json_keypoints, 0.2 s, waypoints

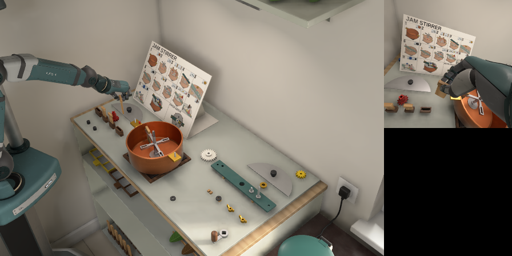R 181 540 224, -28 28 -92, 68 73 1, 5, tips 16 35 124, 23 55 125, 6 55 125. Base. Camera 1208 -564 1270, -41 65 -64, 86 50 -4
{"arm": {"points": [214.4, 506.8, 334.3, 172.5, 530.9, 223.8, 189.4, 549.0, 224.1], "thumb": [15.6, 35.3, 123.8], "index": [23.5, 55.0, 125.5], "middle": [5.6, 55.0, 125.1]}, "base": [0.0, 0.0, 0.000]}

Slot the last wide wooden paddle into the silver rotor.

{"arm": {"points": [266.9, 487.3, 345.0, 229.6, 517.3, 234.6, 244.7, 530.4, 234.8], "thumb": [17.6, 53.6, 117.0], "index": [21.3, 44.6, 121.4], "middle": [5.7, 47.0, 120.8]}}
